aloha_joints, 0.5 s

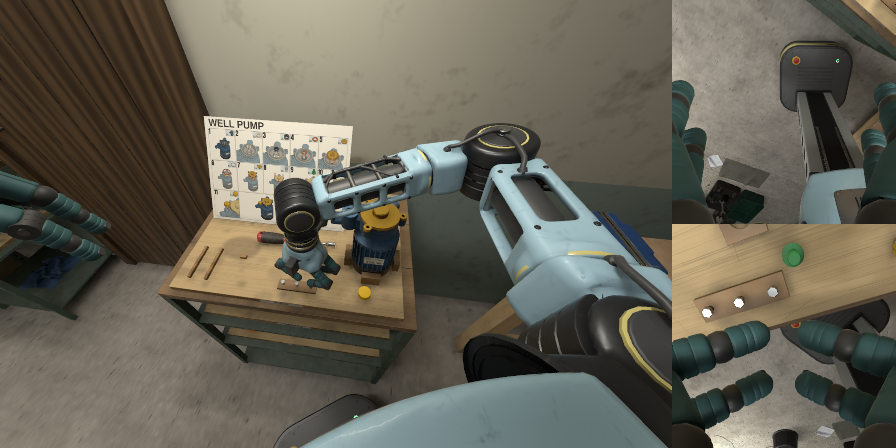R joints 90 36 -100 115 86 -81 -141, 393 -87 911, 0 -1 -100, -76 -65 1, 14, tips 19 -15 109, 19 15 109, -19 15 109, -19 -15 109. L joints 152 50 -116 110 -47 100 -35, 362 197 1205, 0 0 -100, 0 -100 0, 112, tips 19 66 131, 19 -66 131, -19 -66 131, -19 66 131. Torso joints 698. Base. Head -24 49. Camera 125 -31 1396, 60 -27 -75, -41 -91 0
[2.651, 0.865, -2.025, 1.924, -0.817, 1.745, -0.602, 1.00, 0.019, 0.066, 0.131, 0.019, -0.066, 0.131, -0.019, -0.066, 0.131, -0.019, 0.066, 0.131, 1.573, 0.631, -1.747, 2.011, 1.496, -1.419, -2.469, 0.13, 0.019, -0.015, 0.109, 0.019, 0.015, 0.109, -0.019, 0.015, 0.109, -0.019, -0.015, 0.109, 0.698, 0.000, 0.000, 0.000, -0.421, 0.850]

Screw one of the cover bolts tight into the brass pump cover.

[2.656, 0.860, -2.020, 1.911, -0.810, 1.756, -0.605, 1.00, 0.019, 0.066, 0.131, 0.019, -0.066, 0.131, -0.019, -0.066, 0.131, -0.019, 0.066, 0.131, 1.524, 0.585, -1.821, 1.954, 1.425, -1.329, -2.760, 0.13, 0.019, -0.015, 0.109, 0.019, 0.016, 0.109, -0.019, 0.015, 0.109, -0.019, -0.015, 0.109, 0.694, 0.000, 0.000, 0.000, -0.421, 0.850]
